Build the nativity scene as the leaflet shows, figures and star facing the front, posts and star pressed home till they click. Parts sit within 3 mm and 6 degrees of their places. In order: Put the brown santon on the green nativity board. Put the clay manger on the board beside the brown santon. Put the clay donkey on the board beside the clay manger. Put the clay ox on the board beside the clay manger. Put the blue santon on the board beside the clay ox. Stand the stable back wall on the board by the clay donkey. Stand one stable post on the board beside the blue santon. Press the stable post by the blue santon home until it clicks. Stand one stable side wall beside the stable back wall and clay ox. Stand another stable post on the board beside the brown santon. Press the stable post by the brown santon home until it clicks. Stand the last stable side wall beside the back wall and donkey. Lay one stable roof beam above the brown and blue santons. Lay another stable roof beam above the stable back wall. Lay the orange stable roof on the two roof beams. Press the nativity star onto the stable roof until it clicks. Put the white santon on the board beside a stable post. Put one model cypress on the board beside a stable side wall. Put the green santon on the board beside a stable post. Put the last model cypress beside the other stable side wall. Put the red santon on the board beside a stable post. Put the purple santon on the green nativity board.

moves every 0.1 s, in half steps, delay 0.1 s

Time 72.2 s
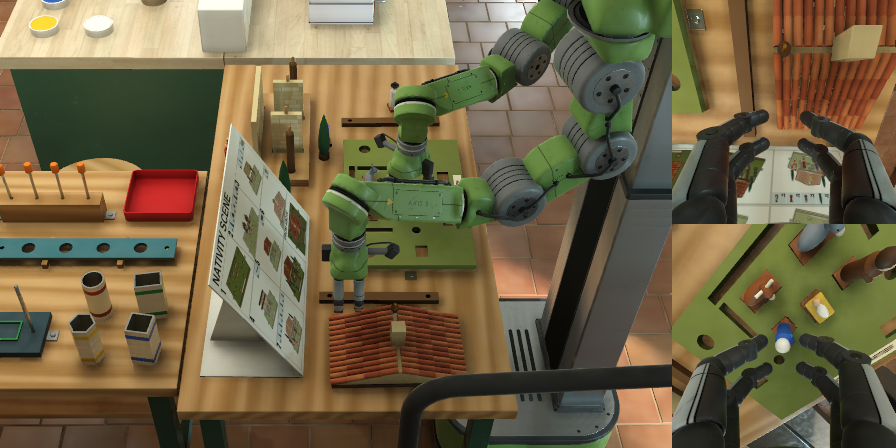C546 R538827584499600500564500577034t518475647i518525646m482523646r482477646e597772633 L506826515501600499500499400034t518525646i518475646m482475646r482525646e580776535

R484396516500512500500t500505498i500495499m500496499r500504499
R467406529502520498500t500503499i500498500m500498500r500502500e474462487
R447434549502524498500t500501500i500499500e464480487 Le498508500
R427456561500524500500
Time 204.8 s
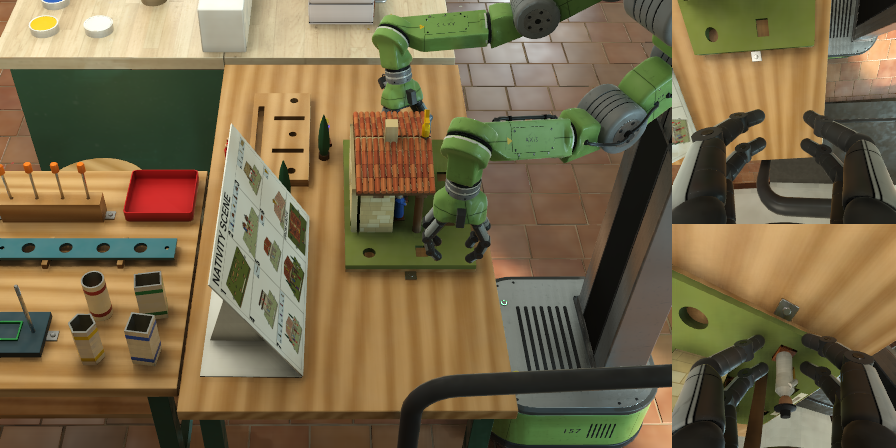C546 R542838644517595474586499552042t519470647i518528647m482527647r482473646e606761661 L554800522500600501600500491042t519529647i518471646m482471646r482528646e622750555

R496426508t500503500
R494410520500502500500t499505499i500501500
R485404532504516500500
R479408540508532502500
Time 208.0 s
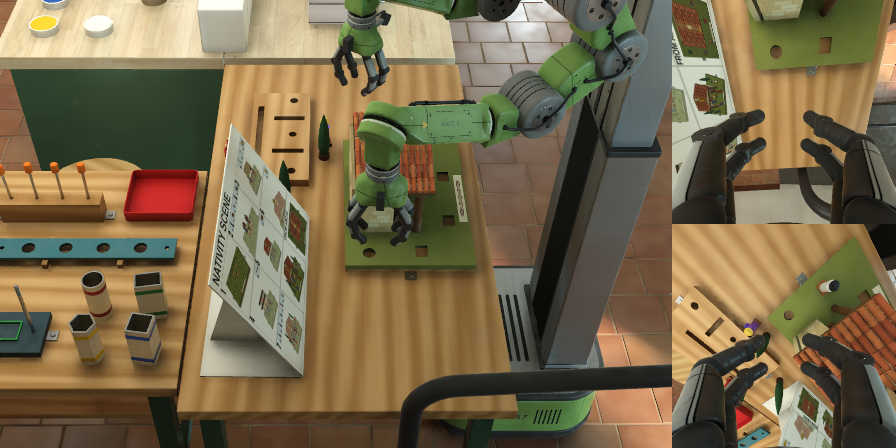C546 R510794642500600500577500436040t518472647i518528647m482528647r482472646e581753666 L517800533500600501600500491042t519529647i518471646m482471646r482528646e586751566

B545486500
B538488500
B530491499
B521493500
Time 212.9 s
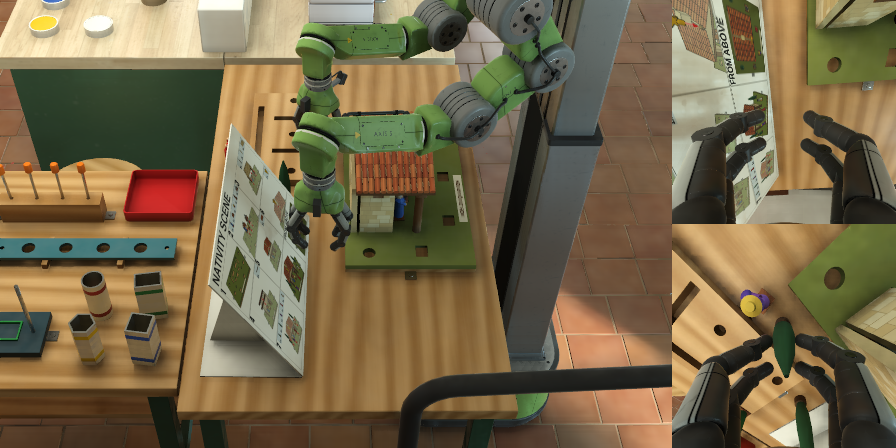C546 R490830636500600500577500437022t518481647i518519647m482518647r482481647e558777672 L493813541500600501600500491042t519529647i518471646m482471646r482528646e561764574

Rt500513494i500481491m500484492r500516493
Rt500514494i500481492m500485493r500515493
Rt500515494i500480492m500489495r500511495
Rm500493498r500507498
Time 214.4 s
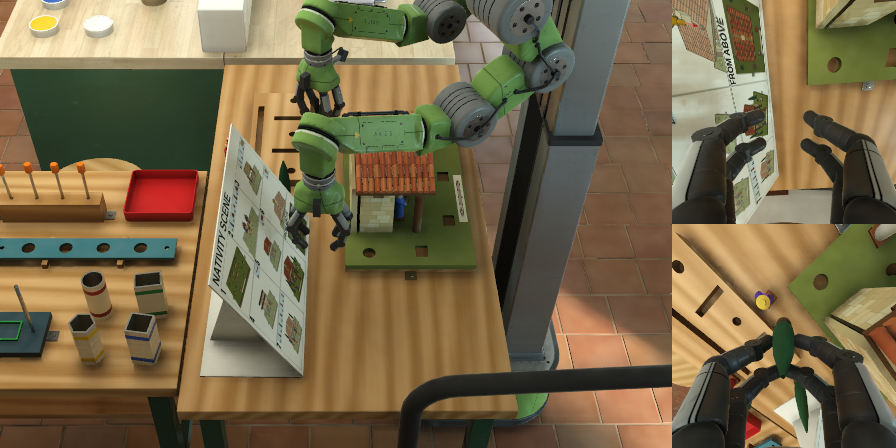C546 R490812636499600499575500434019t518482646i518517646m482505642r482493643e557771671 L493813541500600501600500491042t519529647i518471646m482471646r482528646e561764574

R516452506500554498500
R522466508500564498500
R530478511500566498500
R534486513500566500500
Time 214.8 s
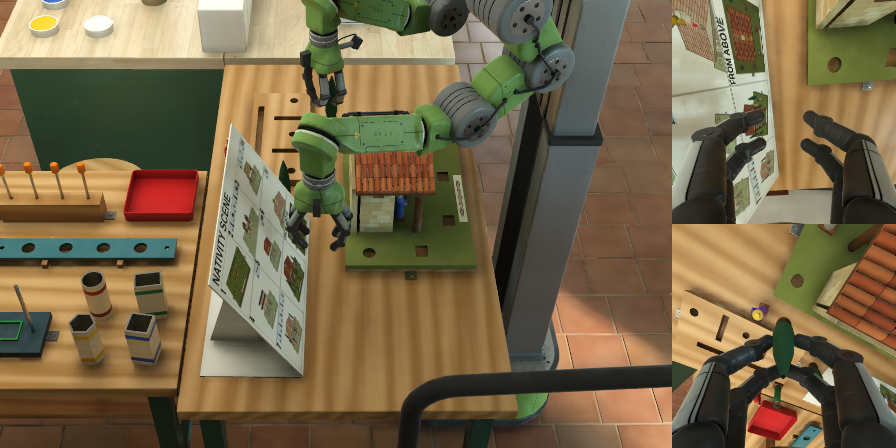C546 R495802638500600499538499407019t518482646i518517646m482505642r482493643e559767672 L492813541500600501600500491042t519529647i518471646m482471646r482528646e561764574

R536494515502568500500
R536498515500568498500
R536500515500566498500
R536500515500566498500
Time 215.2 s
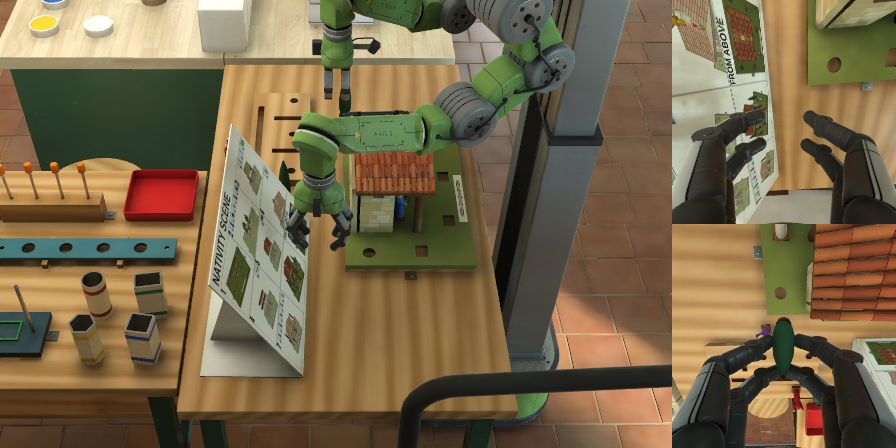C546 R501801640500600499495499400019t518482646i518517646m482505642r482493643e564767674 L493813541500600501600500491042t519529647i518471646m482471646r482528646e561764574

R536500515500566500500
R536502515500568500500
R536504515500568498500
R536508513500568498500
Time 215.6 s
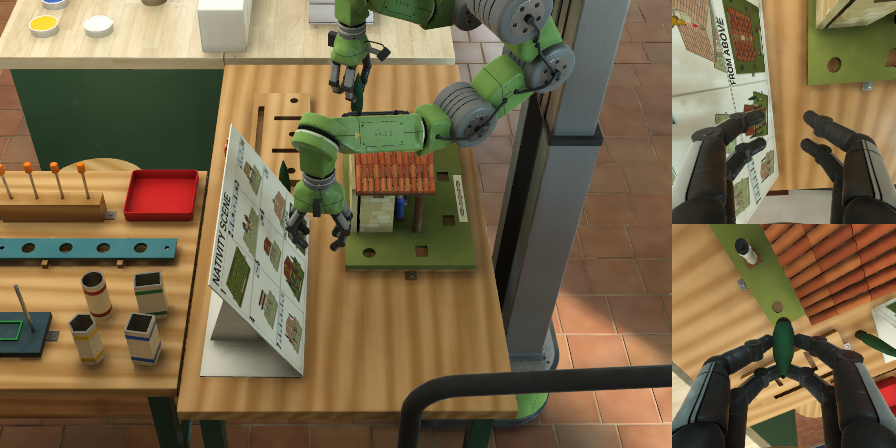C546 R509802643499600499448499415019t518482646i518517646m482505642r482493643e571768678 L493813541500600501600500491042t519529647i518471646m482471646r482528646e561764574

R532516513500566498500
R526522510500564500500
R518524508500556500500
R512526504500546498500
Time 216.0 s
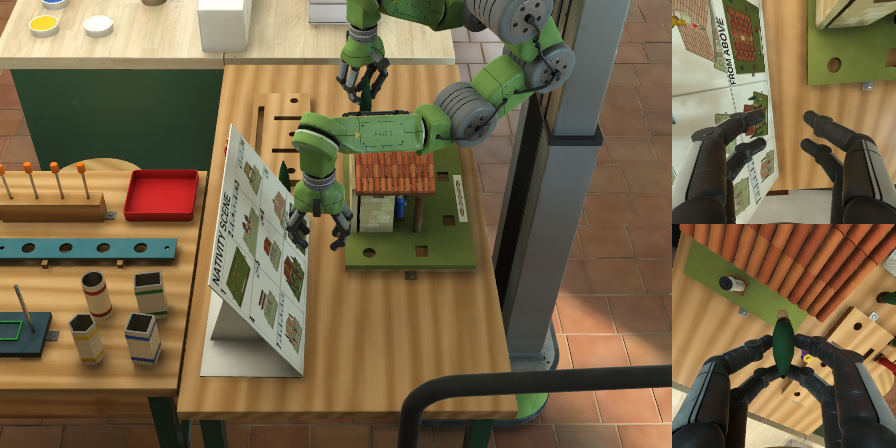C546 R514805645499600500414499448019t518482646i518517646m482505642r482493643e576771681 L493813541500600501600500491042t519529647i518471646m482471646r482528646e560764574

R506544502500530498500
R504562502500514500500
R502564502
R502552500500500500500
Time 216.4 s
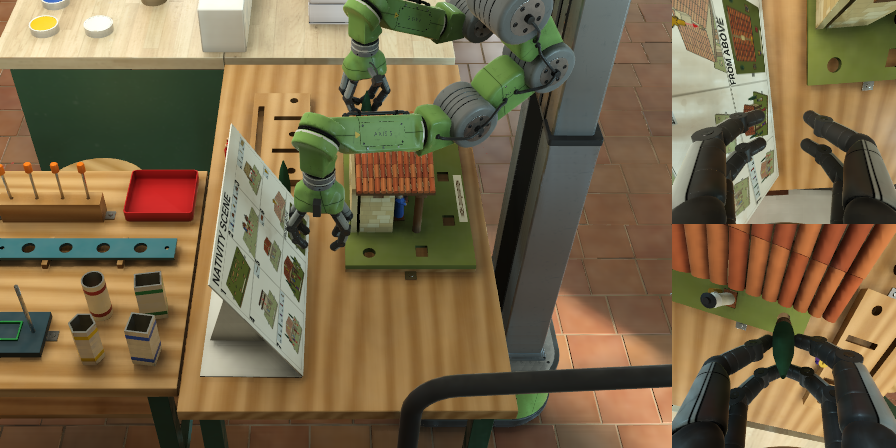C546 R515816646500600500406500465019t518482646i518517646m482505642r482493643e578779682 L492813541500600501600500491042t519529647i518471646m482471646r482528646e561764574

R502530500
Re516462510
hold
hold
R504504502500500502500
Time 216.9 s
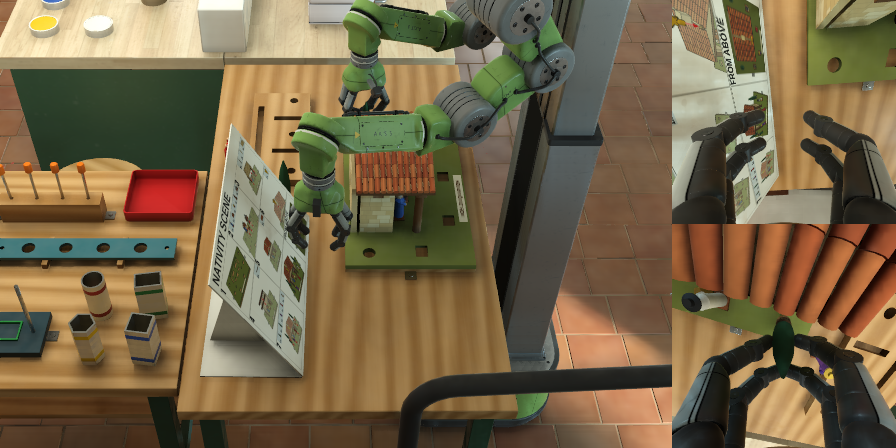C546 R515822645500600500406500465019t518482646i518517646m482505642r482493643e578783683 L492813541500600501600500491042t519529647i518471646m482471646r482528646e561764574

R504510502
R502512502
R502510502t500515494i500481493
R502510502
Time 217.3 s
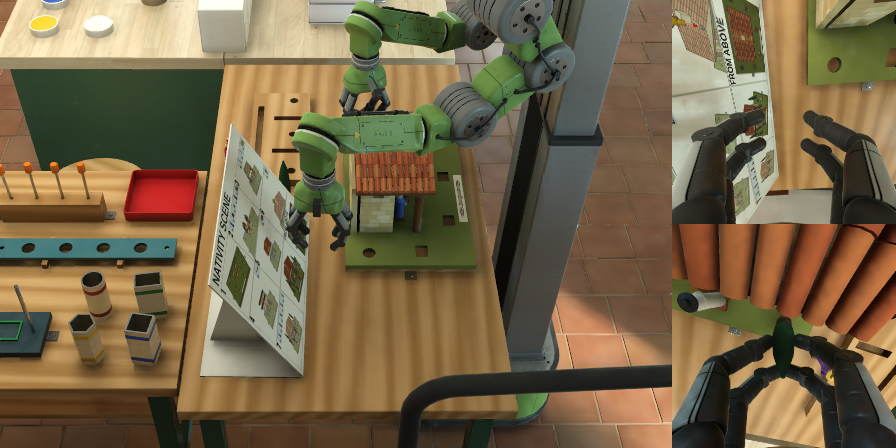C546 R516823646500600500406500465019t518482646i518517646m482505642r482493643e579784683 L493813541500600501600500491042t519529647i518471646m482471646r482528646e561764574

R502512500
R502512500
R502512502
R502512502
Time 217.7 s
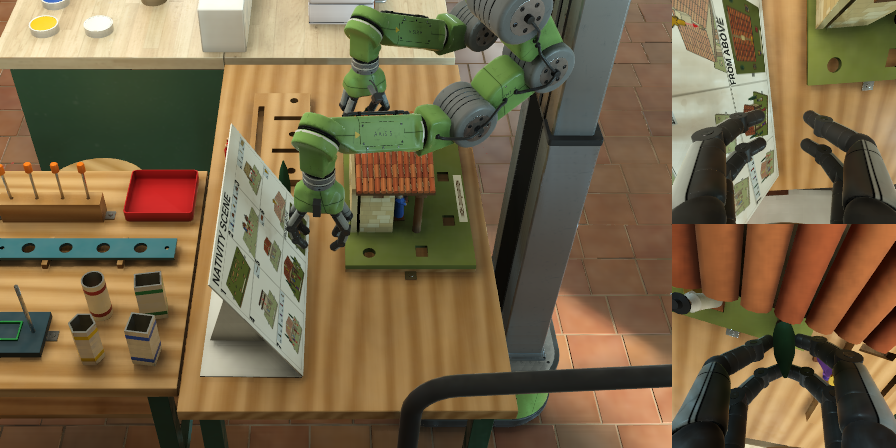C546 R516826646500600500406500465019t518483646i518518646m482505642r482493643e579785683 L492813541500600501600500491042t519529647i518471646m482471646r482528646e561764574

R502512500
hold
hold
hold
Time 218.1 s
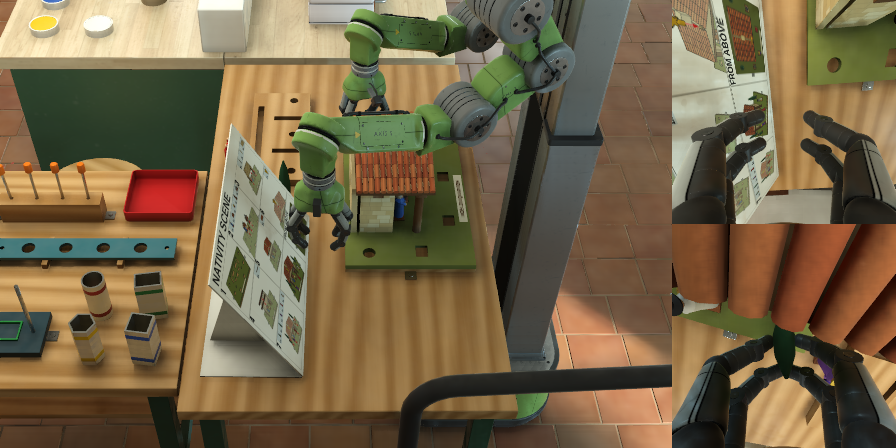C546 R516828646499600500406499465019t518483646i518518646m482505642r482493643e580786683 L493813541500600501600500491042t519529647i518471646m482471646r482528646e561764574

Rt500511497i500485495m500495498r500505498 L484478510500498500500
R502502502t500504499i500495499m500498499r500502499 L466456517500496500500
Rt500499500i500501500m500501500r500499500 L450436525500494500500
Rm500501500r500499500 L443426533500492500500e450462491
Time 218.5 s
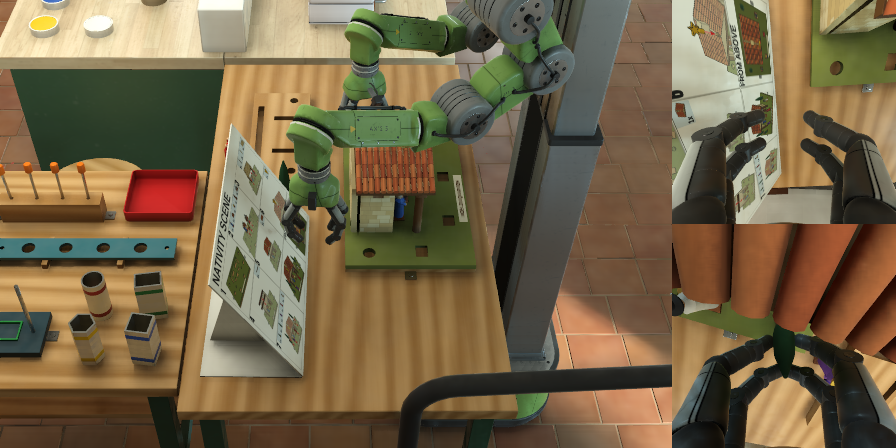C546 R516828646499600500406499465020t518482646i518518646m482506642r482493643e580786683 L489809543500600500600500493042t519529647i518471646m482471646r482528646e558761574

Rt500498500i500502500m500502500r500498500 L443428545500492500500e450470497
Rt500498500i500502500m500502500r500498500 L451440559500492500500e458474505
Rt500494500i500505500m500508501r500492501 L469464581500492500500e480486518
R502492502t500491500i500508500m500516503r500485503 L486486600500492502500e498498526
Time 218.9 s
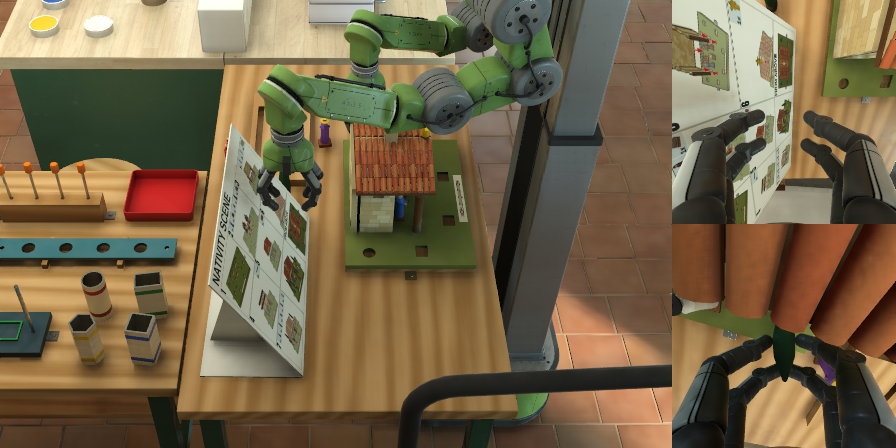C546 R515828646500600500406500465025t518480646i518521647m482508642r482491643e580786684 L477795552501600500600499499042t519529647i518471646m482471646r482528646e548754573

R504470502t500493500i500506500m500516503r500484503e500498500 L494498610500490502500e503504530
R502448502500498502500t501500500i500501500m500510503r500491502e496500498 L496498610502490500500e500502528
R494436506500480500500t500499500i500502500m500508502r500492501 L496500610502492500500
R484436512502458498500m500506501 L492500608502492500500
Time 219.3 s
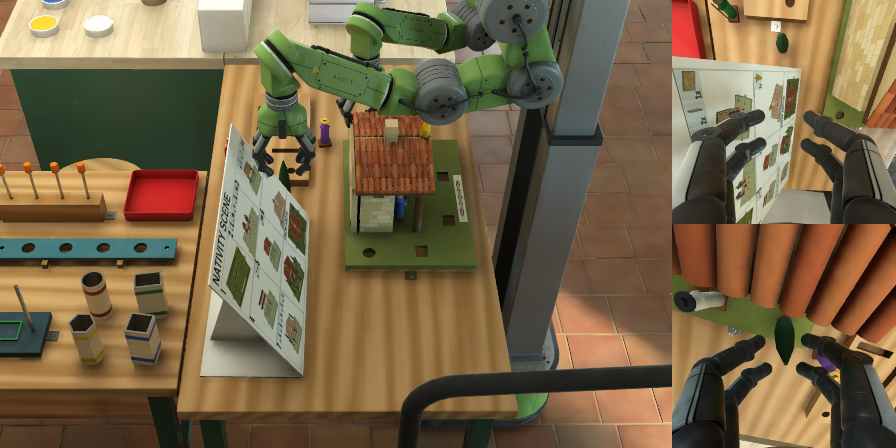C546 R516822646499600500406499465039t518472647i518527647m482523646r482476646e579785683 L475793575500600499600500505042t519529647i518471646m482471646r482528646e548754579

R474456526502442498500 L488504608502492500500
R463480535500434500500 L482510602502492500500
R457496541500432500500t500499500 L465532581502492500500e462516527
R455504541500430500500 L443552561502492502500
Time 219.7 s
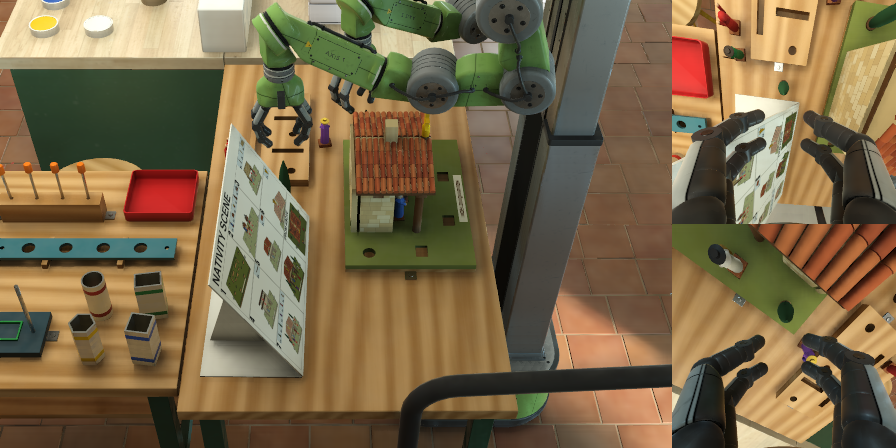C546 R510813651500600500426500432041t518472647i518528647m482529647r482472646e576778681 L472794597501600500599499511042t519529647i518471646m482471646r482528646e545752586

R455508541502430500500 L429566547502492502500
R455508541502430502500 L427568543500492502500
R457508541500430502500 L427568541500492502500
R457508541500430500500 L431564541502492504500
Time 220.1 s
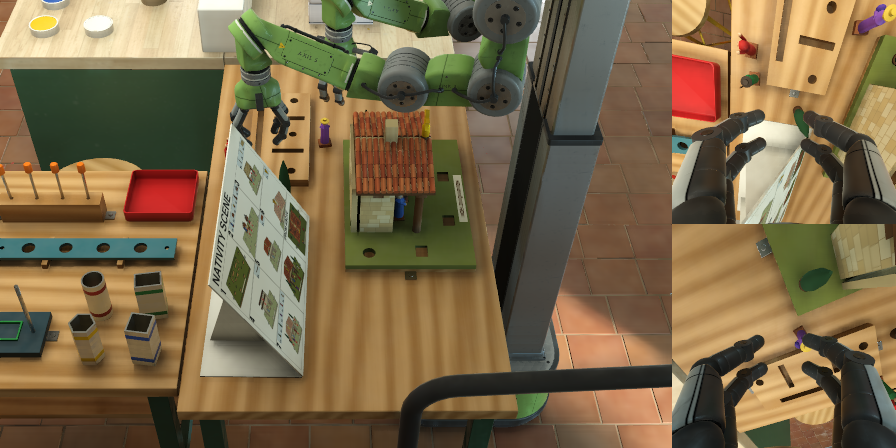C546 R500815660500600500469500405042t518471647i518529647m482529647r482472646e571776679 L459807609502600499598498518042t519529647i518471646m482471646r482529646e532756591

R457508541502432500500 L437558537502492504500
R457506539502432502500 L445552533500494504500
R457508541500430502500 L456540525500496506500
R457508541500430502500 L470528515
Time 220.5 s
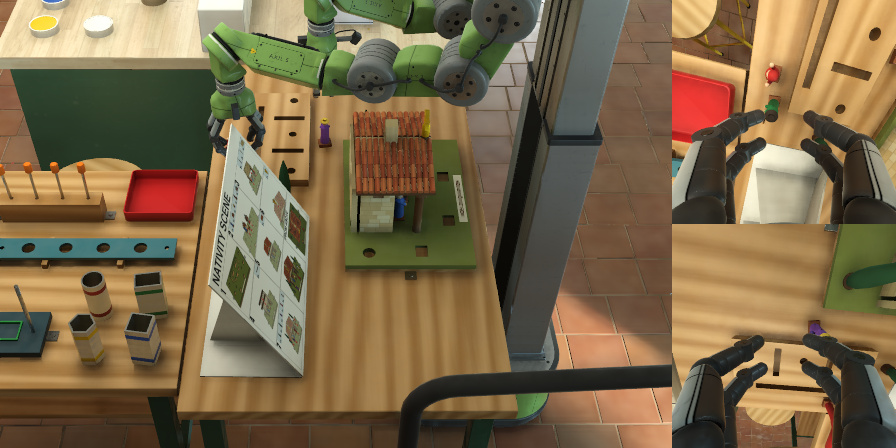C546 R491817669501600500520500402042t518471647i518529647m482529647r482472646e564773679 L445820618502600499597498523042t519529647i518471646m482471646r482529646e518755597

R457508541502430502500 L484514506502498504500
R457506539502430502500
R457506539500430502500 L502500496
R457506539500432502500
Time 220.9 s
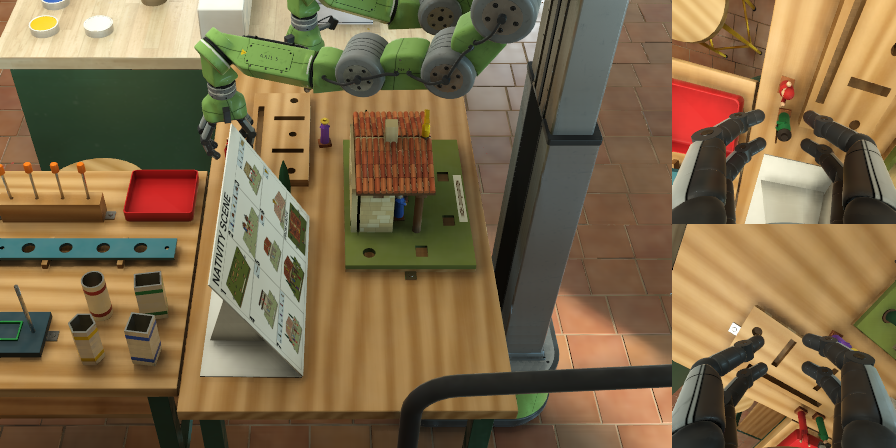C546 R481819678501600500566500425042t518471647i518529647m482529647r482472646e557771679 L441824620501600500597500525042t519529647i518471646m482471646r482529646e514753599

R457506539502432502500
R457508541502430502500
R457508541500430502500
R457506539500432500500
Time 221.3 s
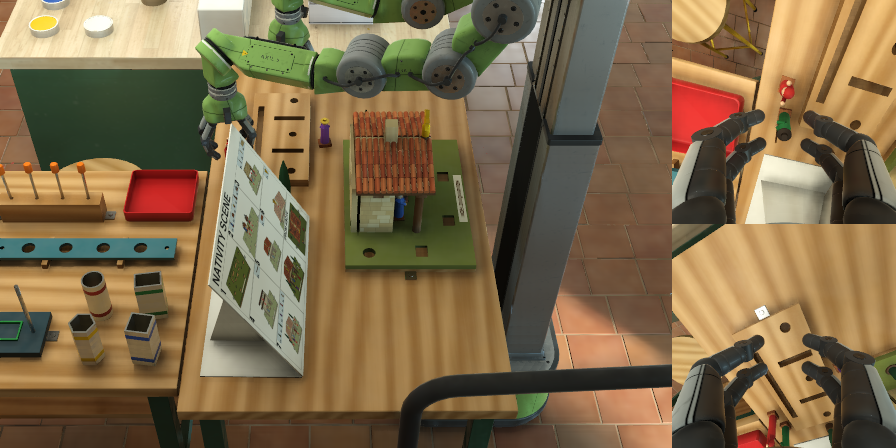C546 R471821687501600500594500467042t518471647i518529647m482529647r482472646e548768682 L441824620500600500597500525042t519529647i518471646m482471646r482529646e515754599

R457506539502432502500
R457506539502430502500
R457508541500430502500
R455508541500430502500
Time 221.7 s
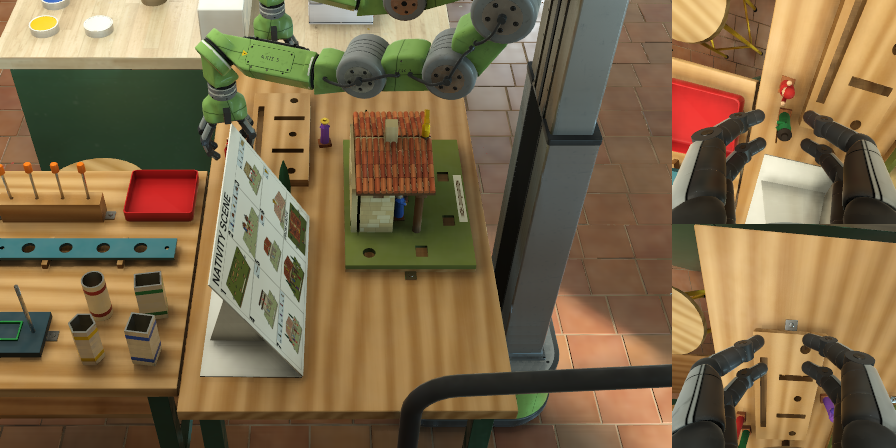C546 R462823696501600500599499517042t518471647i518529647m482529647r482472646e538765685 L441824620500600500597500525042t519529647i518471646m482471646r482529646e515754598

R457506539500430502500
R457506539502432502500
R459506537502436502500
R463506535500440502500
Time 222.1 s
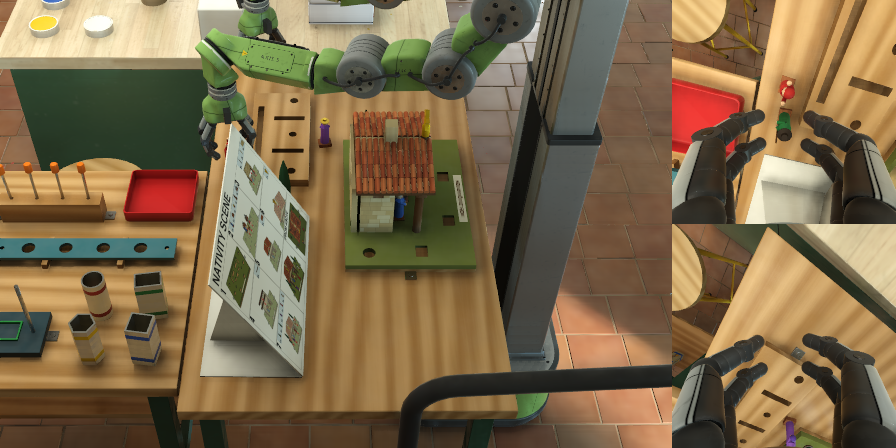C546 R452825705501600500577499563042t518471647i518529647m482529647r482472646e528760689 L441824620500600500597500525042t519529647i518471646m482471646r482529646e515754598

R472504528500454502500
R480502520500470502500
R490498510502486502500
hold
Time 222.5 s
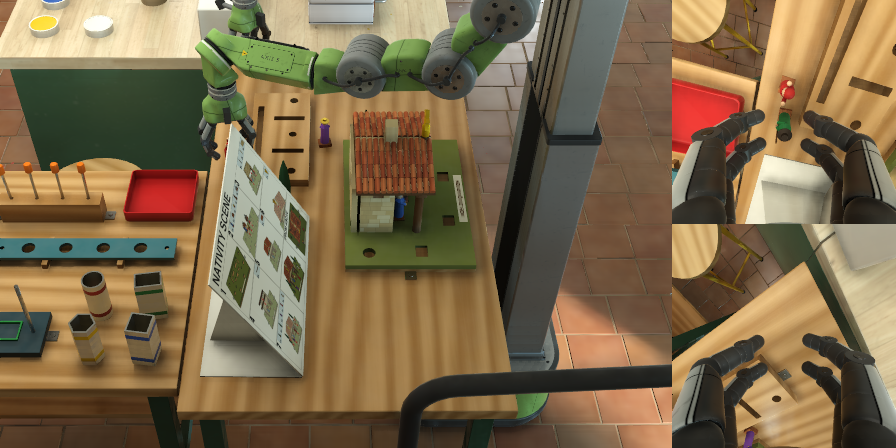C546 R445826711501600500551500586042t518471647i518529647m482529647r482472646e520756693 L441824620500600500597500525042t519529647i518471646m482471646r482529646e515754598

hold
R504498498500500500500
hold
hold
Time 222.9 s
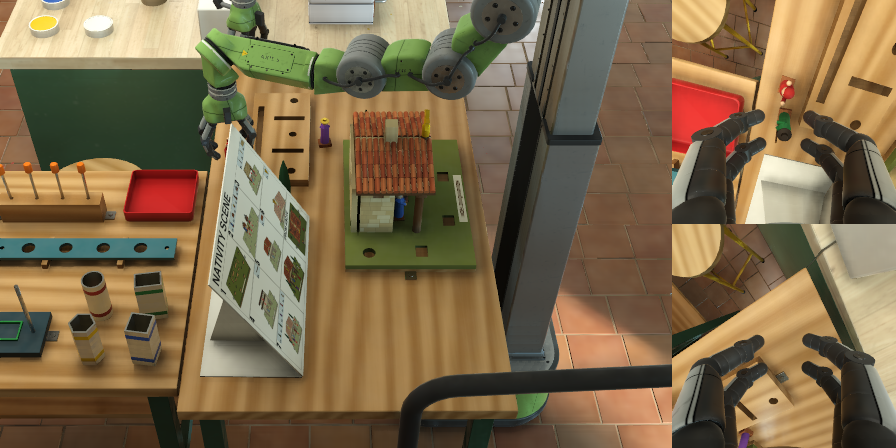C546 R445826712500600501550500587042t518471647i518529647m482529647r482472646e520756693 L441824620500600500597500525042t519529647i518471646m482471646r482529646e515754598

R502498498
hold
R502496496 L502498496
R504496494
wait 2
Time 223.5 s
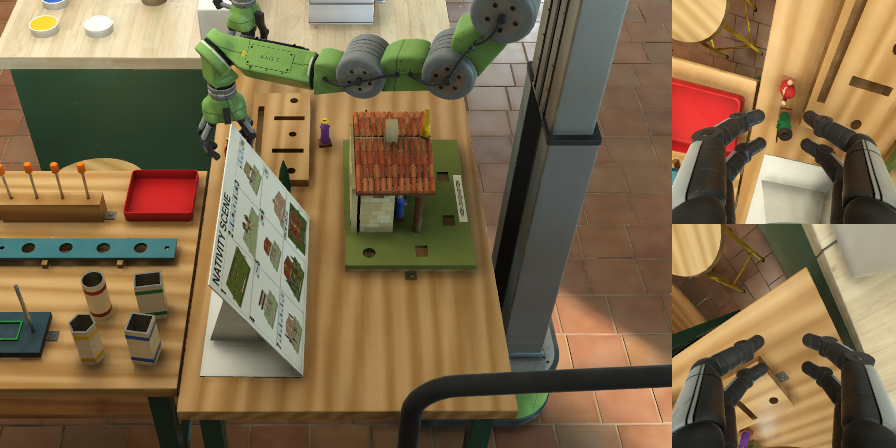C546 R445826711500600500550500587042t518471647i518529647m482529647r482472646e520756693 L441824620500600500597500525042t519529647i518471646m482471646r482529646e515754598

hold
L504518496500502500500
L506538496500506500500
L506552496
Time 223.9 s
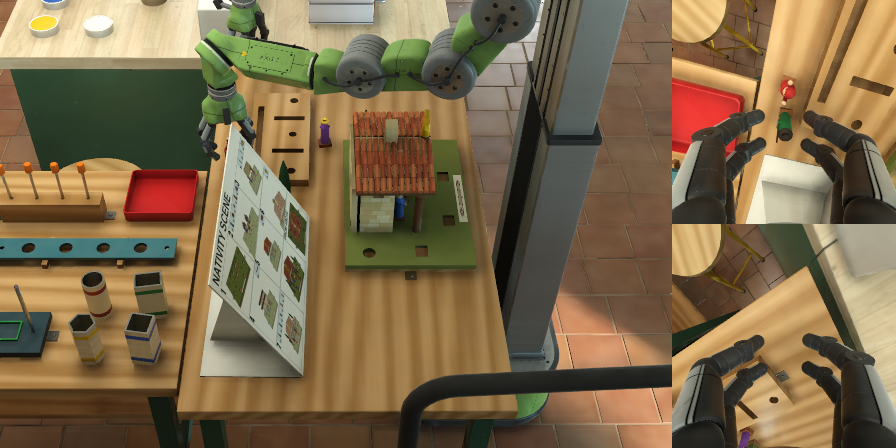C546 R445826711500600500550500587042t518471647i518529647m482529647r482472646e520756693 L441825620500600500597500524042t519529647i518471646m482471646r482529646e515754598

L504554498
L504548498
Re494476502 L502536500t500496499i500502500m500502500r500498500e494506502
R502498498 L502522498t500491499i500508500m500508500r500492500e494508502
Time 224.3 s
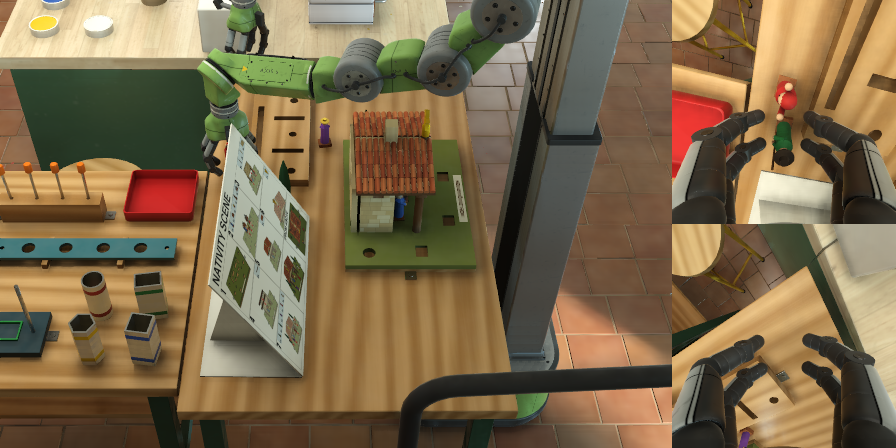C546 R445826711500600501550500587042t518471647i518529647m482529647r482472646e520756693 L441837620501600500598499522042t519529647i518471646m482471646r482529646e514756599

L502510498t500487500i500511500m500511500r500489500e494502500
L504506498t500489500i500511500m500511500r500489500
Lt500496500i500511500m500511500r500490500
Lt500496500i500505500m500505500r500496500
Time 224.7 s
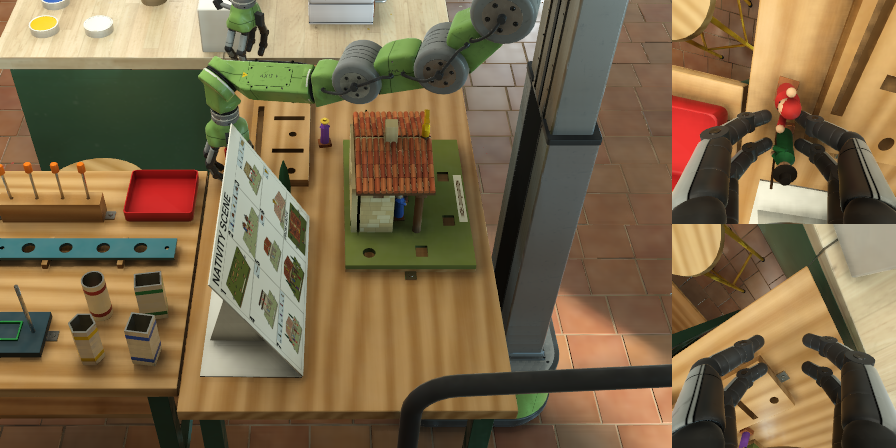C546 R445826711500600500550500587042t518471647i518529647m482529647r482472646e520753693 L441840620500600500598500522021t519517647i518480646m482480646r482519646e513758599

Li500505500m500499500r500501500
Lt500497499i500503499m500504498r500495498
Lt500495498i500507497m500510496r500490496
Li500507496m500511496r500489496
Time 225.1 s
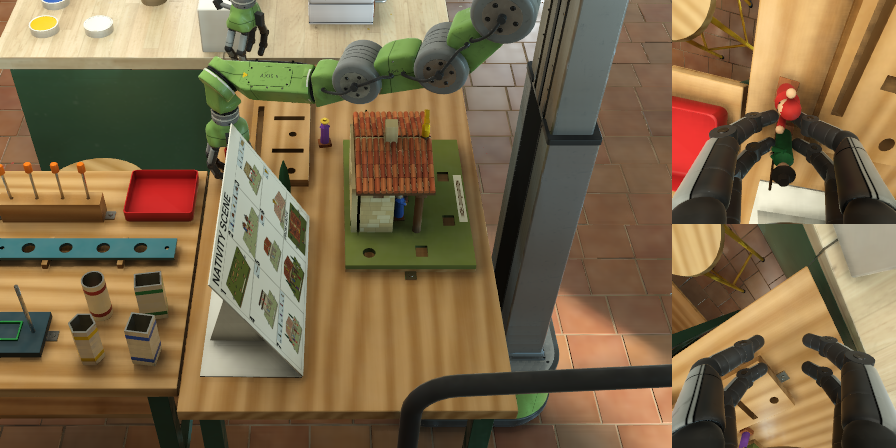C546 R445826711500600500550500587042t518471647i518529647m482529647r482472646e520753693 L441841620500600500598500522010t519513646i518487646m482483647r482517647e513758599

Lt500495498i500506497m500511496r500489496
Lr500489497
Li500502500
L504496498i500501500
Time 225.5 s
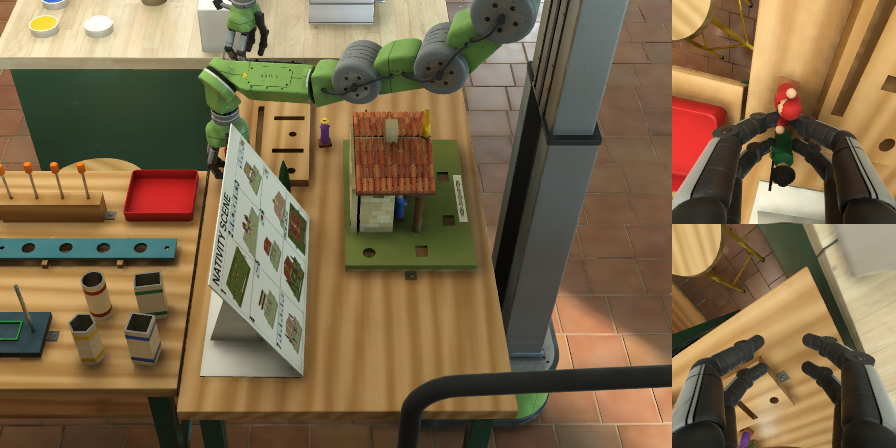C546 R445826711500600500550500587042t518471647i518529647m482529647r482472646e520753693 L441841620500600500598500522000t519508644i518493643m482484646r482515646e513758599

hold
hold
hold
L504470498
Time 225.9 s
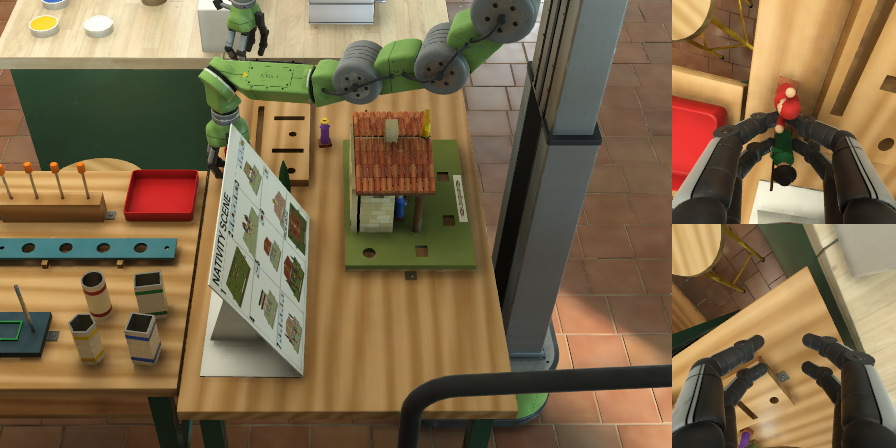C546 R445826711500600500550500587042t518471647i518529647m482529647r482472646e520753693 L441840620500600500598500522000t519508644i518493643m482484646r482515647e513758599

L504440498
L504414498500502500500
L506404498500510500500
L518408494500532498500
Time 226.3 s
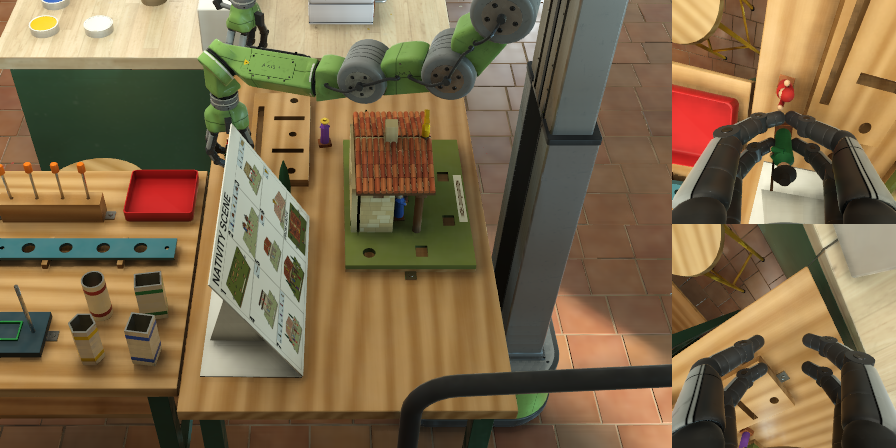C546 R445826711500600500550500587042t518471647i518529647m482529647r482472646e520753693 L441827620499600500598501521000t519508644i518493643m482484646r482515647e516757598

L532422491500554498500
L548438485500566498500
L560448481500568498500
L566454479500568498500
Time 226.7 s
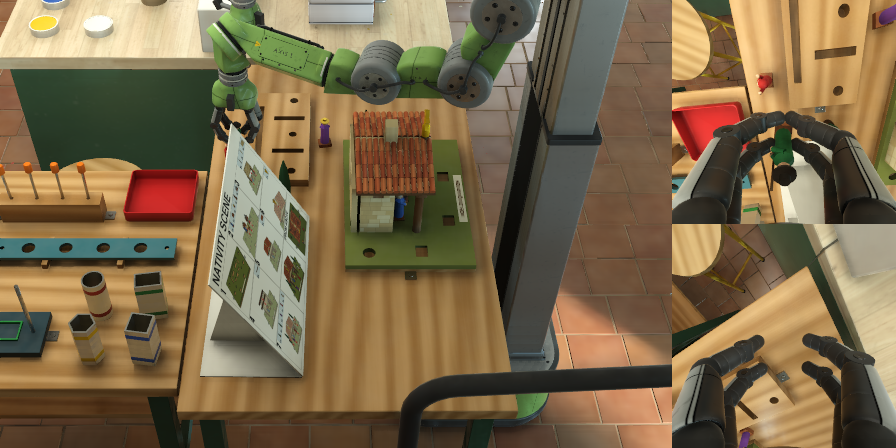C546 R445826711500600500550500587042t518471647i518529647m482529647r482472646e520753693 L449812618499600500598501482000t519508644i518493643m482484646r482515647e522756596

L568456479500570498500
L570458481498570496500
L570460481498568496500
L568460479498568496500
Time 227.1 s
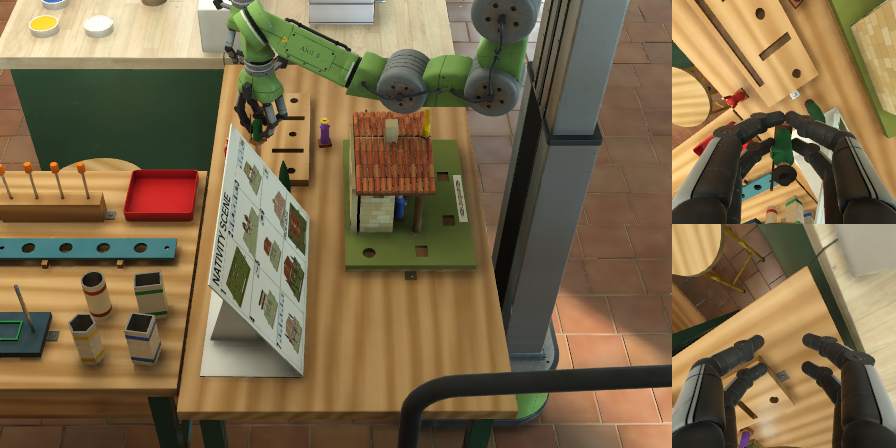C546 R445826711500600500550500587042t518471647i518529647m482529647r482472646e520753693 L463803613499600500578501437000t519508644i518493643m482484646r482515647e534759593

L568460479500568498500
L566460481500566498500
L562464483498560496500
L550470485498548496500
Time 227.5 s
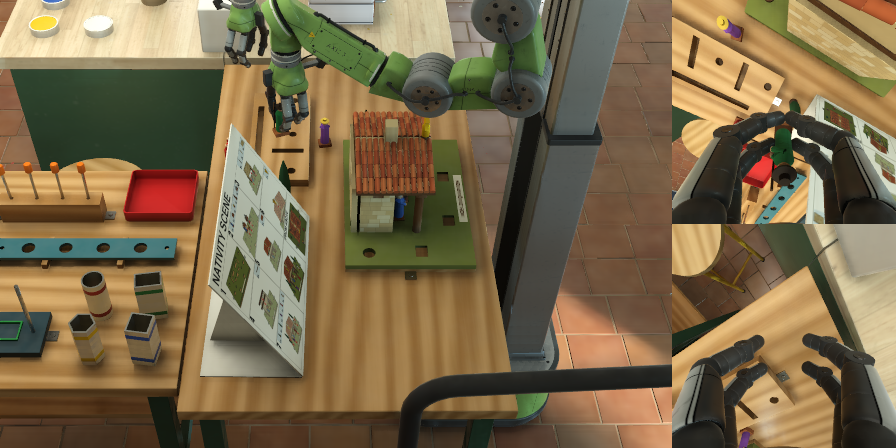C546 R445826711500600500550500587042t518471647i518529647m482529647r482472646e520753693 L476795609499600500540500408000t519508644i518493643m482484646r482515647e546758589

L536478489500534498500
L518488494500518498500
hold
L502498500
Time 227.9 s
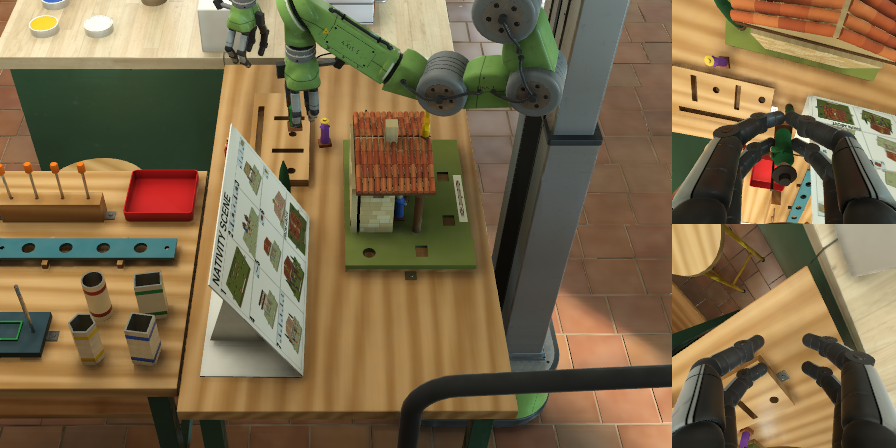C546 R445826711500600500550500587042t518471647i518529647m482529647r482472646e519753693 L482791608500600500520500402000t519508644i518493643m482484646r482515647e552756588

hold
hold
hold
hold
B499502500
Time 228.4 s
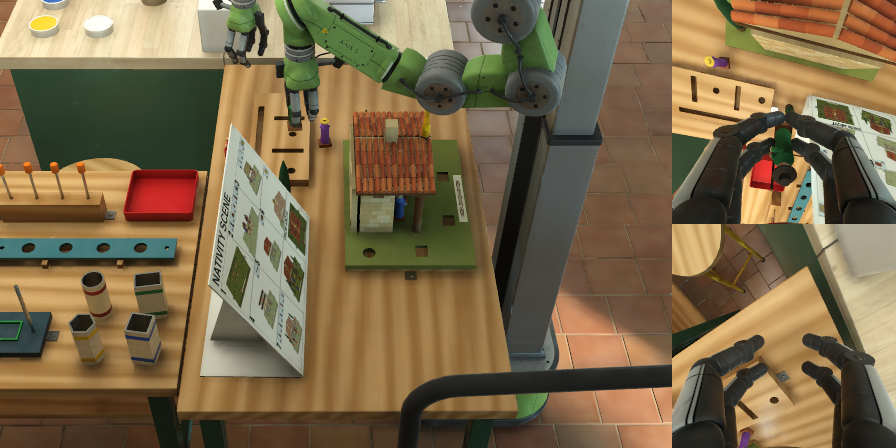C546 R445826711500600501550500587042t518471647i518529647m482529647r482472646e520753693 L482791608500600499520499402000t519508644i518493643m482484646r482515647e552755588

L502500498 B498504500
B497505500
B497506500
B496508500
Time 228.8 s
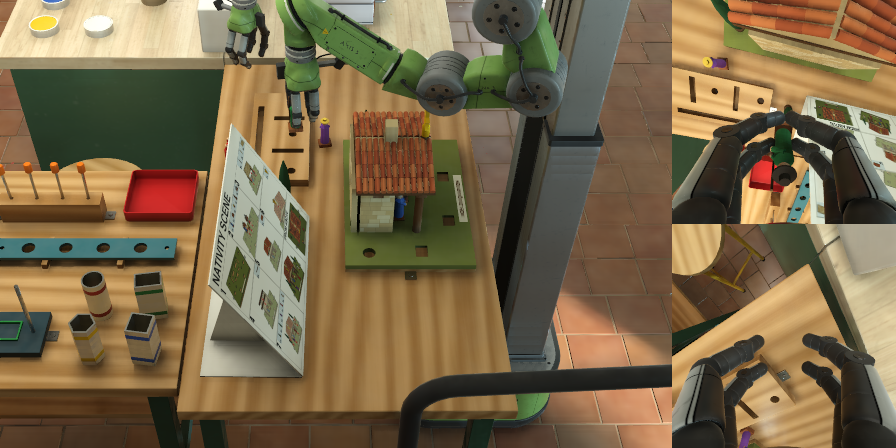C546 R445826710500600500550500587042t518471647i518529647m482529647r482472646e520753692 L483791607501600499520499402000t519508644i518493643m482484646r482515647e553755586

B496509500
B495509500
B495509500
B495509500
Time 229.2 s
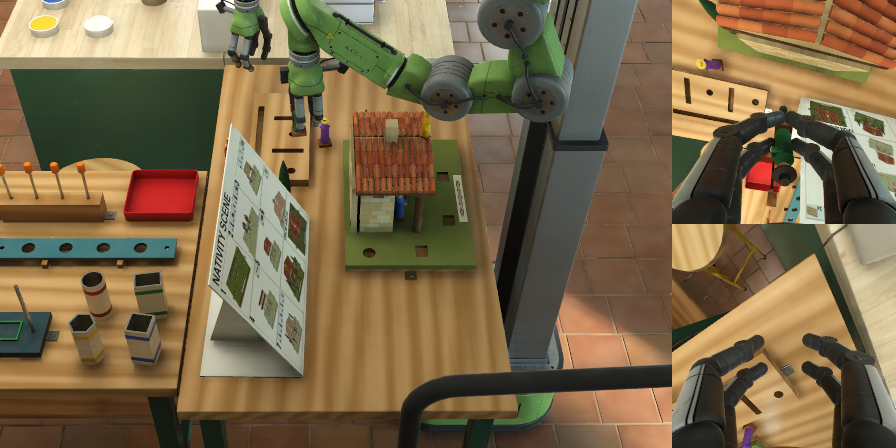C546 R447826706500600501550500587042t518471647i518529647m482529647r482472646e522753688 L485791603500600499520499402000t519508644i518493643m482484646r482515647e554755583

B495509500
B495508500
B496508500
B496507500
